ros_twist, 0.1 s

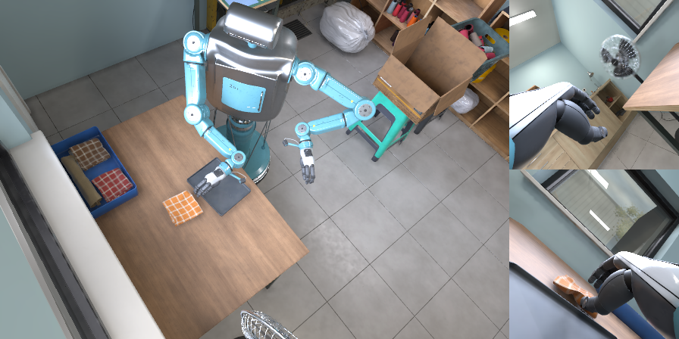R 600 -56 52, 57 -43 -70, 56 -42 71, 30, tips 15 24 124, 21 69 125, 4 69 125. L 426 379 114, 59 26 -77, -70 -31 -64, 28, tips 15 -25 125, 21 -68 125, 4 -68 125. Base. Camera 1244 135 1505, -50 0 -87, -23 97 13

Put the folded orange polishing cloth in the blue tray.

right_twist: {linear: {x: 0.029, y: -0.017, z: 0.007}, angular: {x: 0.19, y: 0.24, z: 0.01}}
right_gripper: {position: 0.035}
right_thumb: {thumb_x: 0.000, thumb_y: 0.000, thumb_z: 0.000}
right_index: {index_x: 0.000, index_y: 0.000, index_z: 0.000}
right_middle: {middle_x: 0.000, middle_y: 0.000, middle_z: 0.000}
left_twist: {linear: {x: 0.000, y: 0.000, z: 0.000}, angular: {x: 0.00, y: 0.00, z: 0.00}}
left_gripper: {position: 0.028}
left_thumb: {thumb_x: 0.000, thumb_y: 0.000, thumb_z: 0.000}
left_index: {index_x: 0.000, index_y: 0.000, index_z: 0.000}
left_middle: {middle_x: 0.000, middle_y: 0.000, middle_z: 0.000}
cmd_vel: {linear: {x: 0.000, y: 0.000}, angular: {z: 0.00}}
